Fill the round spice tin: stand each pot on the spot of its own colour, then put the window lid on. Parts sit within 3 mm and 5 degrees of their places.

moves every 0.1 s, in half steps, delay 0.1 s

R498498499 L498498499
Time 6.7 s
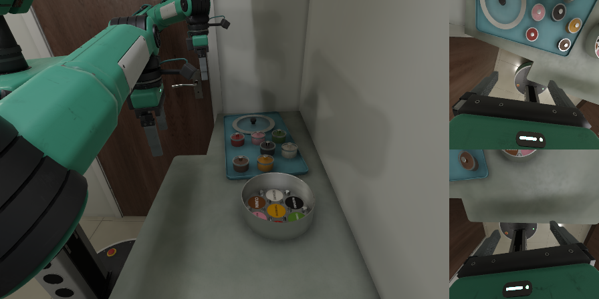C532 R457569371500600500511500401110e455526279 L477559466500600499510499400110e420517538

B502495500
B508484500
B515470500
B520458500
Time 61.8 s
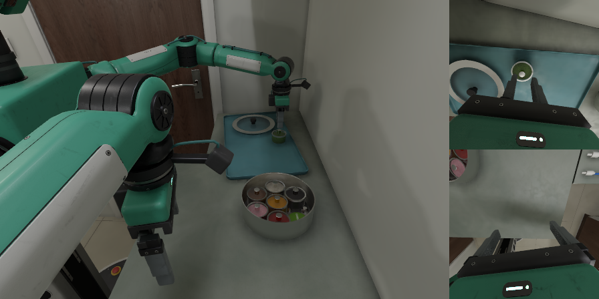C532 R472579309499600500511500401110e440542223 L546613464500600500490500400031e460543497

L499512504
L497508501
hold
hold
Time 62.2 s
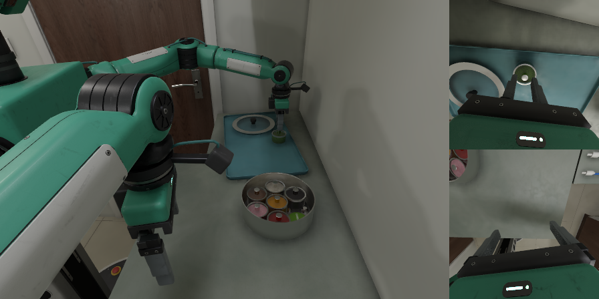C532 R472579309499600500511500401110e440542223 L546617465500600500490500400031e460545497

hold
hold
hold
L499498497
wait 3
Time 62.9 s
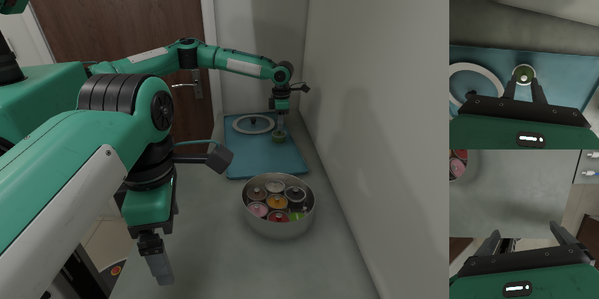C532 R472579309499600500511500401110e440542223 L546617465500600500490500400031e461545497

L498510499
L498520499
L498522499
L500514500
L498508499
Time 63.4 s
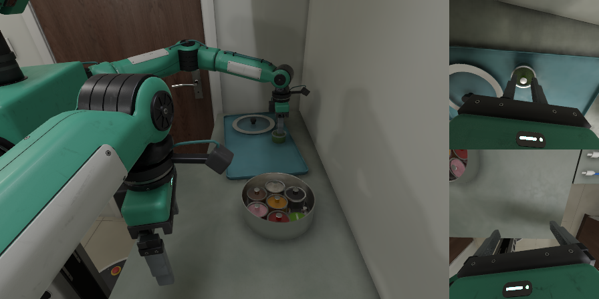C532 R472579309499600500511500401110e440542223 L546620465500600500490500400031e461546497

hold
L497498501
L497498501500500500469
L497498501
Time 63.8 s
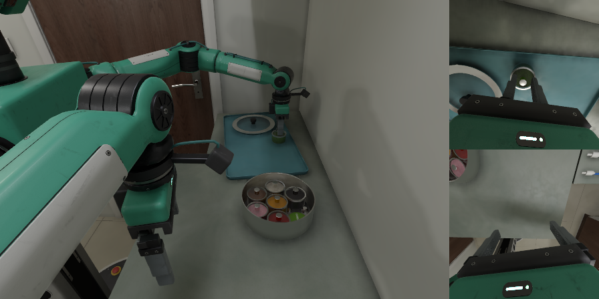C532 R472579309499600500511500401110e440542223 L546621464500600500490500400031e461547497

hold
hold
L497496501
L497482501
L498466495
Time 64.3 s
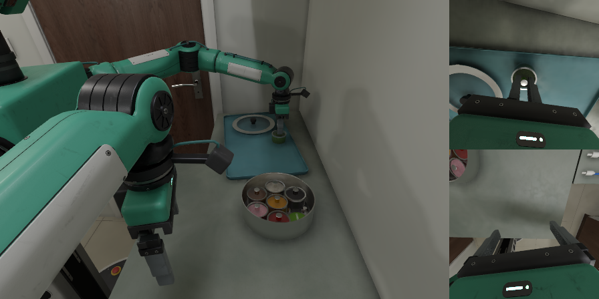C532 R472579309499600500511500401110e440542223 L546621464500600500490500400015e461547497

L495454468e508474486
L494450438e514470475
L493456414e522476466
L492466400e527484459
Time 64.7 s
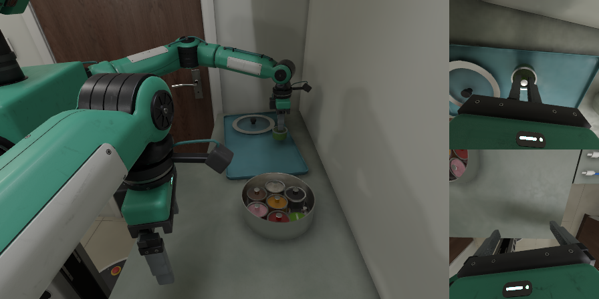C532 R472579309499600500511500401110e440542223 L546613458500600500490500400015e462542495

L490474395e529486453
L490474395e528486451
L490474395e530488445
L492472394e530488441
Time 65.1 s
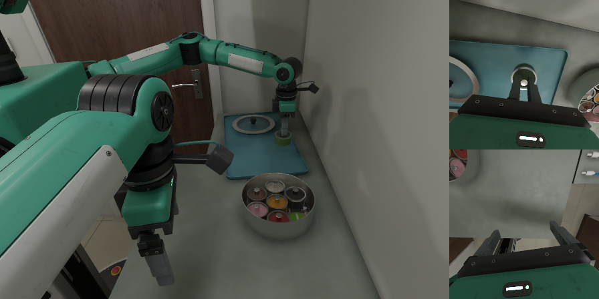C532 R472579309499600500511500401110e440542223 L544607437500600500490500400015e467538486

L491474396e529490438
L491474396e527492436
L489476397e527490431
L490478395e523492430
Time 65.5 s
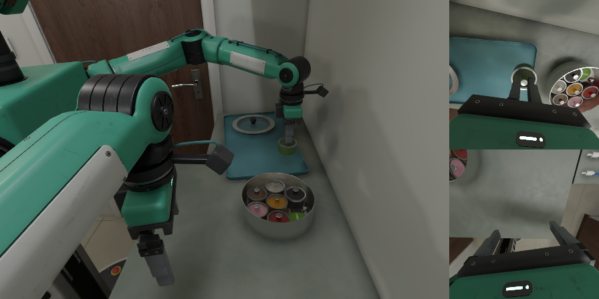C532 R472579309499600500511500401110e440542223 L543602414500600500490500400015e473535474

L490484395e524496423
L490490393e523504419
L490494395e520504416
L491498398e516506414
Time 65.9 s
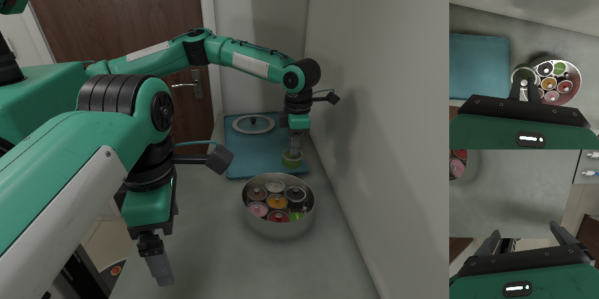C532 R472579309499600500511500401110e440542223 L541599391500600500490500400015e477534458

L491500402e512506414
L490502410
L490504432
L493506452
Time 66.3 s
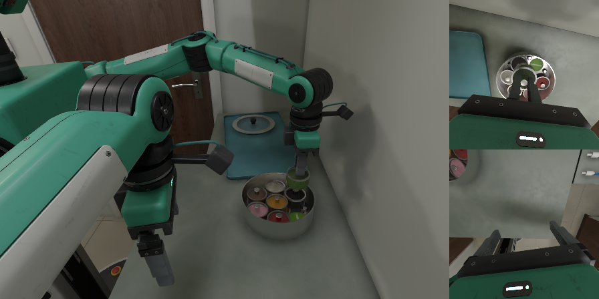C532 R472579309499600500511500401110e440542223 L539599370499600501490501400015e480535441

L495506468
L495508479
L496508488
L498506495
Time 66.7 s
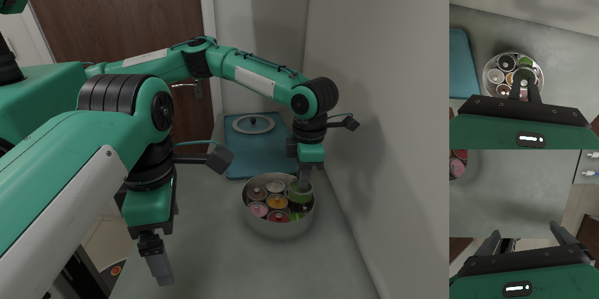C532 R472579309499600500511500401110e441542224 L539601362500600500490500400015e480537434

L498502499
hold
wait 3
L497498503
L496498505
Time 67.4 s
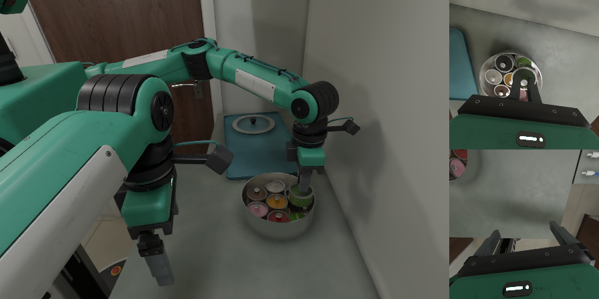C532 R472579309499600500511500401110e440542223 L539602361500600500490500400015e480538433

hold
hold
hold
L499512502
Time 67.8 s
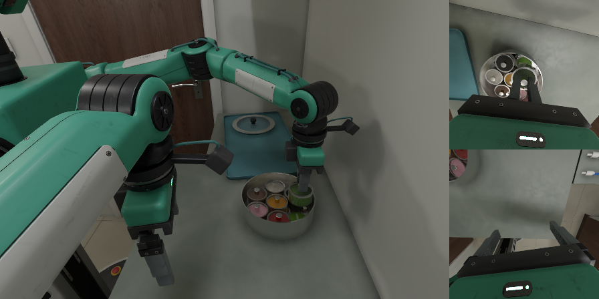C532 R472579309499600500511500401110e440542223 L539603361500600500490500400015e480538433

L500530500
L500550500
L499558502e504532491
L497556503e502530494
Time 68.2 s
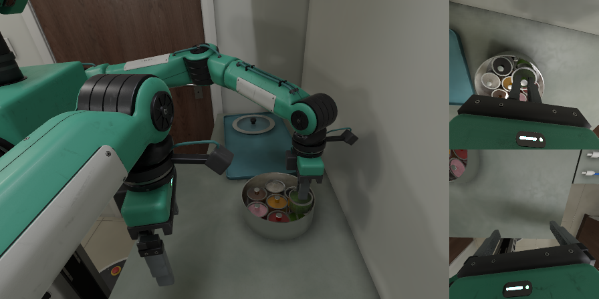C532 R472579309499600500511500401110e440542223 L539610361500600500490500400015e481541433

L497544503e503528493
L497530501e501522492
L497520501e502516490
L497512501e501512492
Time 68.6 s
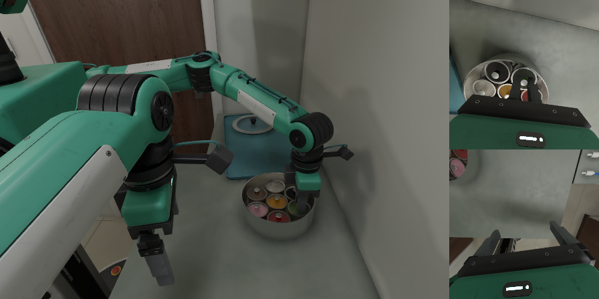C532 R472579309499600500511500401110e440542223 L539620361500600500490500400015e481546432

L497508503e500506494
L497504503e499506497
hold
hold
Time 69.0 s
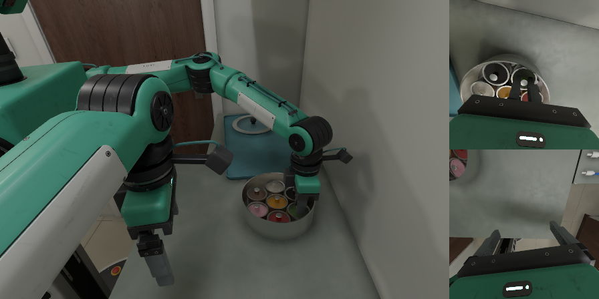C532 R472579309499600500511500401110e440542223 L539621361500600500490500400015e481547432

L499500502500500500516
hold
hold
hold
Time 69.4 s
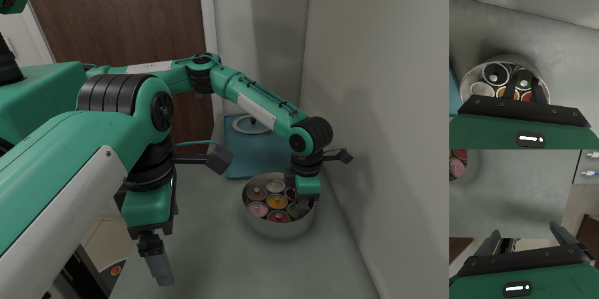C532 R472579309499600500511500401110e440542223 L539622361500600500490500400031e481547432

L497492501
L497474501
L495452507
L495434530
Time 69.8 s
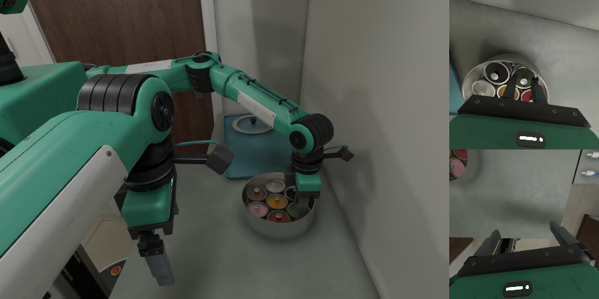C532 R472579309499600500511500401110e440542223 L539618361500600500490500400031e481547432

L492430559500500500504e493456557
L488450590e489460582
L486478608500500500504
L487496615
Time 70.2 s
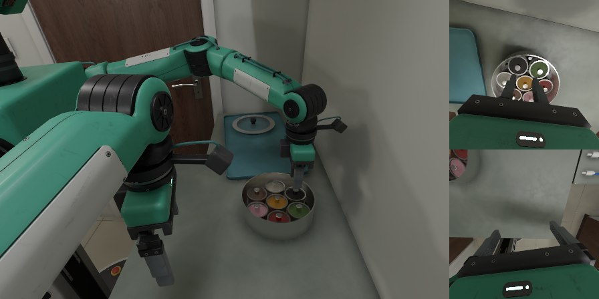C532 R472579309499600500511500401110e441542224 L537607375500600500490500400039e480538444

L487498615500500500504
L485498615e474494593
L485498616500500500503e469492589
L485498616e467496584
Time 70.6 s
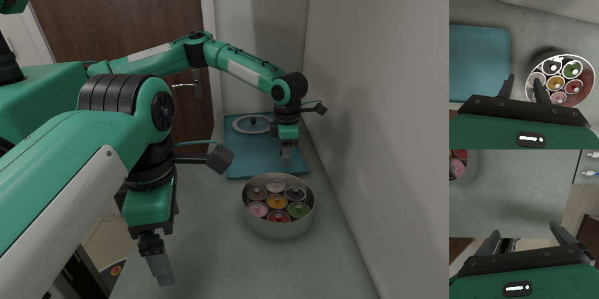C532 R472579309499600500511500401110e440542223 L535607399500600500490500400046e476536466

L485500616e464502580
L487498615e461504577
L486500617e458504574
L485500616e455504571
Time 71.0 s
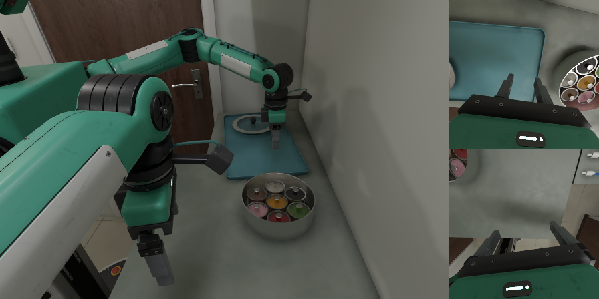C532 R472579309499600500511500401110e440542223 L533607423500600500490500400046e467535485

L485500616e456504564
L485498616
L485498615
L485500615
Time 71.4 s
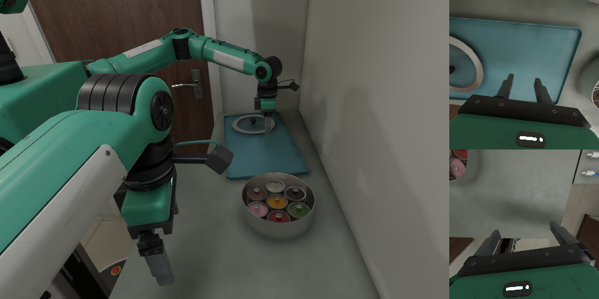C532 R472579309499600500511500401110e440542223 L530607448501600500490500400046e457536500

L485500615e454506546
L485500616e456502541
L485498615
L485500615
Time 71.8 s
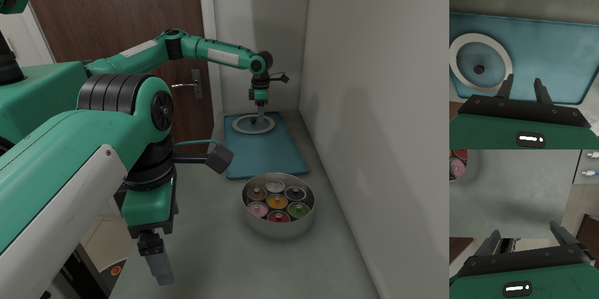C532 R472579309499600500511500401110e440542223 L527608472500600500490500401046e446537511

L486502613502500501500
L486516606e470510523
L486528596
L488538568
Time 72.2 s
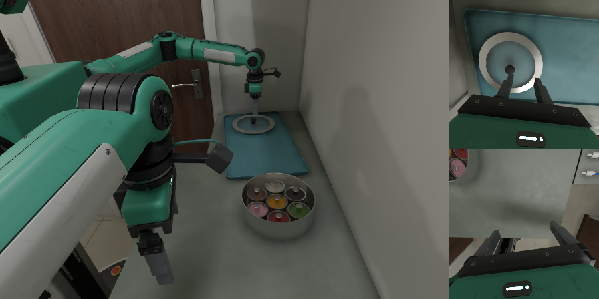C532 R472579309499600500511500401110e440542223 L525610495500600500490500401046e437540518

L493540540
L496534520
L497526507
L497518501
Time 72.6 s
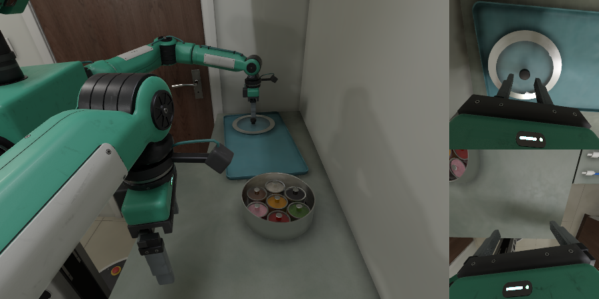C532 R472579309499600500511500401110e440542223 L524618504500600500490500401046e435544520

L498512499
hold
hold
hold
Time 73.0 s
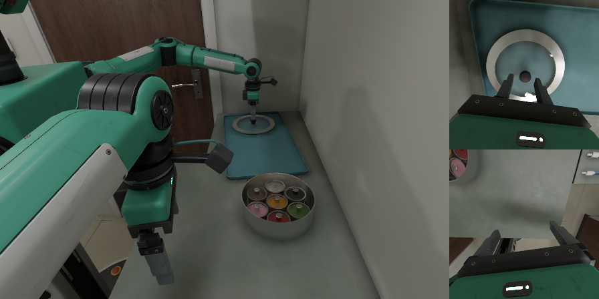C532 R472579309499600500511500401110e440542223 L524621504500600500490500401046e435545520

hold
hold
L500498496
hold
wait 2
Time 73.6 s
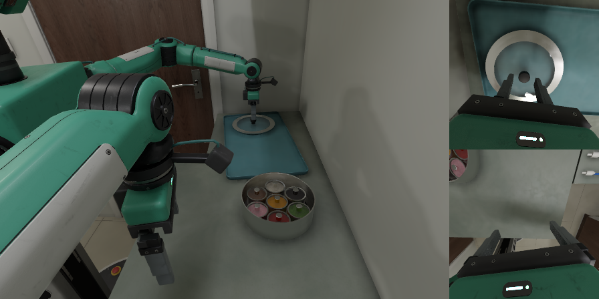C532 R472579309499600500511500401110e440542223 L524621503500600500490500401046e435545520

L496510499
L497520497
L500524496
L499520497
L498516499
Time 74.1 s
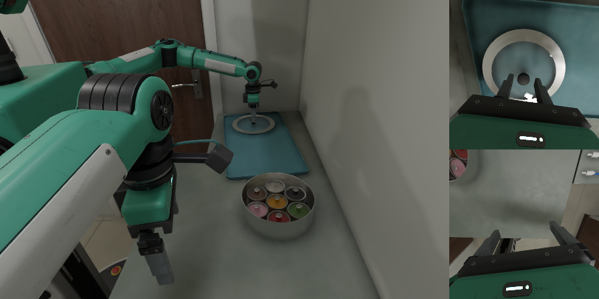C532 R472579309499600500511500401110e440542223 L525624503500600500490500401046e436547520

L498510499
L498504499
hold
hold
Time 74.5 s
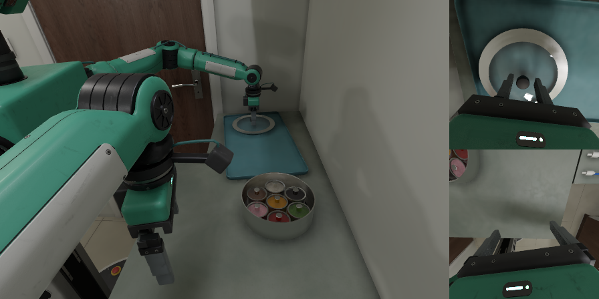C532 R472579309499600500511500401110e440542223 L525627503500600500490500401046e436548520

L498498499500500500460
L498498499500500500460
L498498499500500500467
hold
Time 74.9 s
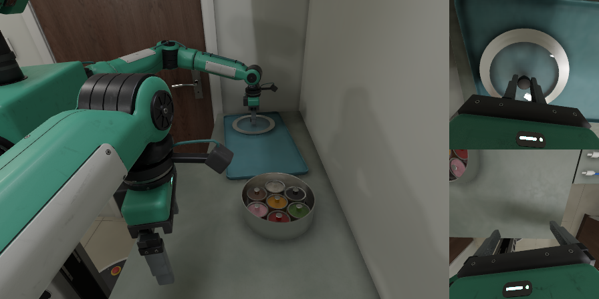C532 R472579309499600500511500401110e440542223 L524627503500600500490500400027e436548520

L498490499e506492496
L498474499e503486497
L499458480e506484496
L500452446e510480491
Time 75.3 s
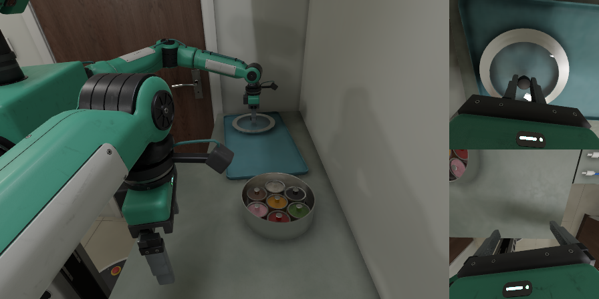C532 R472579309499600500511500401110e440542223 L525624502500600500490500400027e436547520

L501454415e522476483
L500464397
L503472389
L500478390
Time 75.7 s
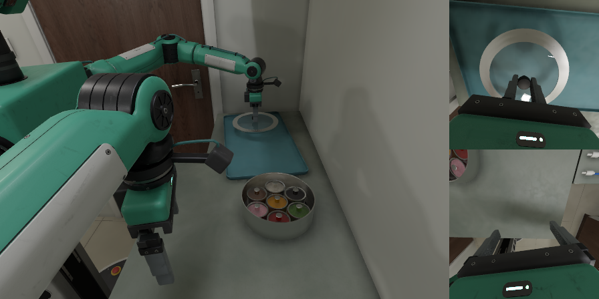C532 R472579309499600500511500401110e440542223 L525616484500600501490501400027e439542517

L500478390e542484465
L501476389e546480458
L501476389e548482454
L501476389e549486451
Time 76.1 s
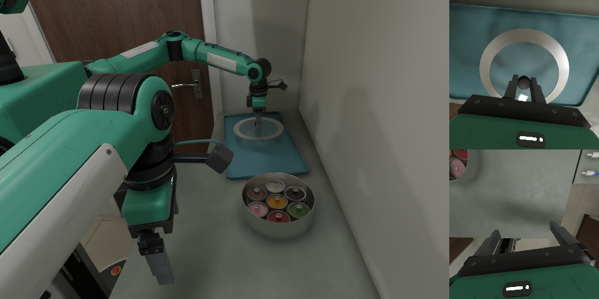C532 R472579309499600500511500401110e440542223 L525612461500600501490501401027e447539510

L501478389e548486448
L501478389e547488445
L500478390e547488441
L500480390e546488437
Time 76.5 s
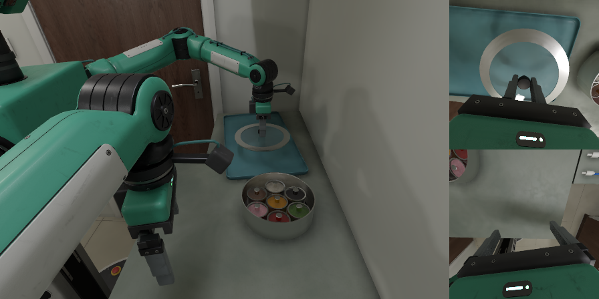C532 R472579309499600500511500401110e440542223 L525608437500600501490501400027e457536500

L500482390e546492432
L501486389e546494428
L499492388498500499500e546498421
L499494388e542500420
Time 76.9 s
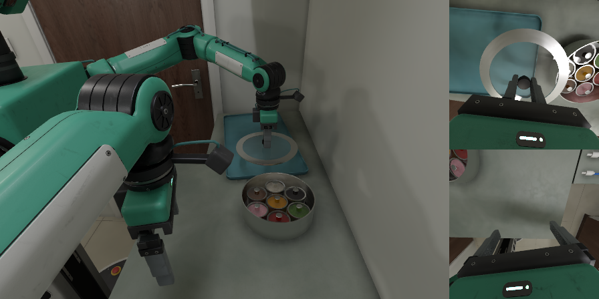C532 R472579309499600500511500401110e440542223 L526605414499600501490501400027e466533486

L500498390e539504417
L500498390e537504411
L498500394e532508412
L498500400e527508414
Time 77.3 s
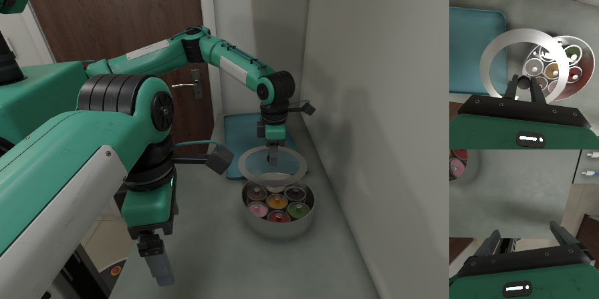C532 R472579309499600500511500401110e440542223 L526605390499600500490500400027e474533468

L499502416e518506426
L499502437e514510441
L498504461e508510462
L496506477
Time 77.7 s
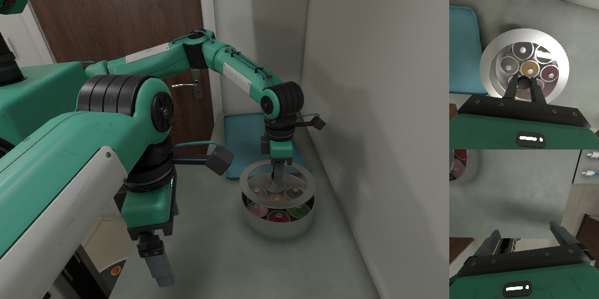C532 R472579309499600500511500401110e440542223 L526606374499600500490500400027e478534453

L497506486
L498504493
L499504497
L498504499
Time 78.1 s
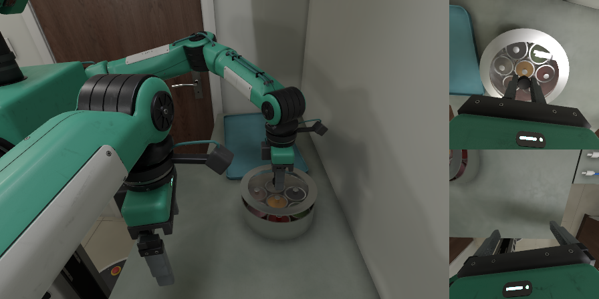C532 R472579309499600500511500401110e440542223 L526607371500600500490500400027e479535449

hold
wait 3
L497496503
L496498505
L496498505
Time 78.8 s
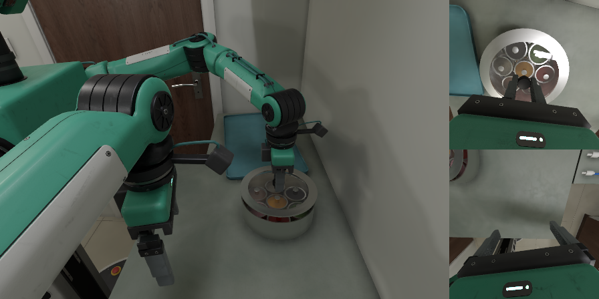C532 R472579309499600500511500401110e440542223 L526608370500600500490500400027e479536449

hold
hold
L497502501
L498510499
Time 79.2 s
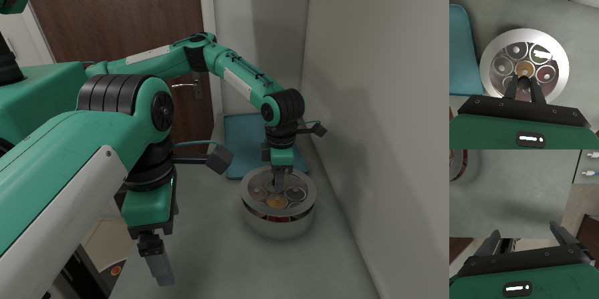C532 R472579309499600500511500401110e440542223 L526608371500600500490500400027e479536449

L498514499
L499512502
L499510502
L497508501
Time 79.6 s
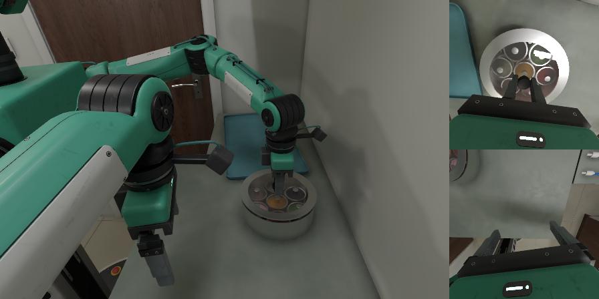C532 R472579309499600500511500401110e440542223 L526611371500600500490500400027e480538449

L497506501
L497506503
hold
hold
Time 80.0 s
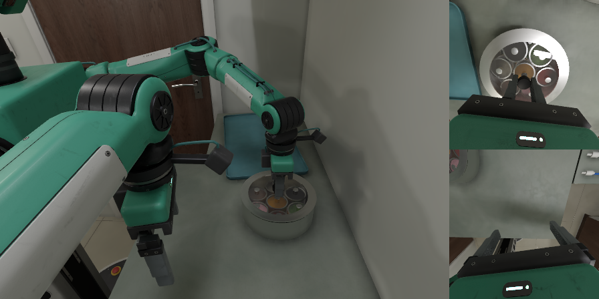C532 R472579309500600500511500401110e440542223 L526613371500600500490500400027e480539449

hold
L497502501500500500515
hold
hold
hold
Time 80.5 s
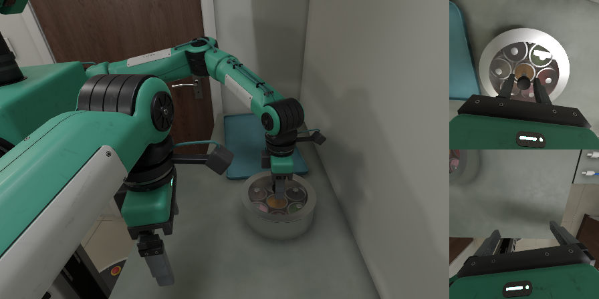C532 R472579309499600500511500401110e440542223 L526613370500600500490500400042e480539449

L497500503
L497506503
L497514501
L499516502
L499516502
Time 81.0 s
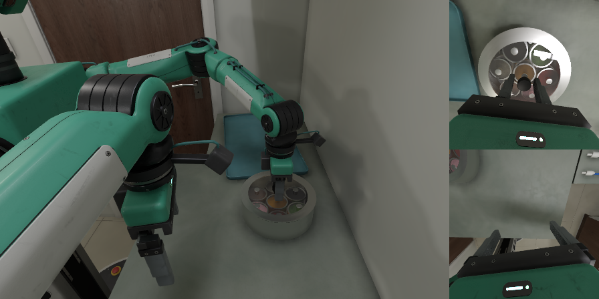C532 R472579309499600500511500401110e440542223 L526615371500600500490500400042e480540449

L499520502
L499524502
hold
hold
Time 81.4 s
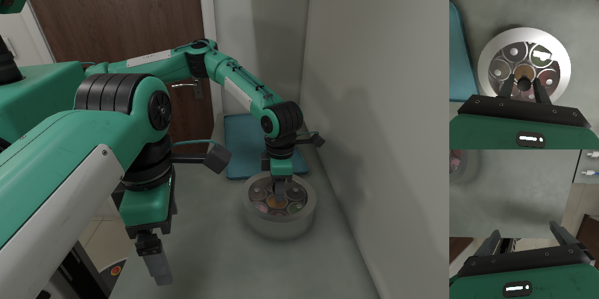C532 R471579309500600500511500401110e440542223 L526615370500600500490500400042e480541448

hold
L499506502
L497482501e500486496
L497446503e494462500
L490412503501500498518
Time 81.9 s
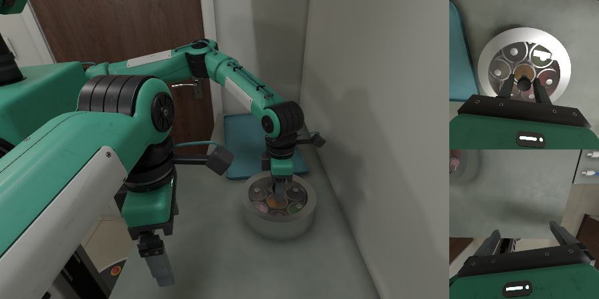C532 R472579309499600500511500401110e440542223 L526615370499600500490500400042e480540448

L474402505
L462408504
L452426507
L448444506e486462520
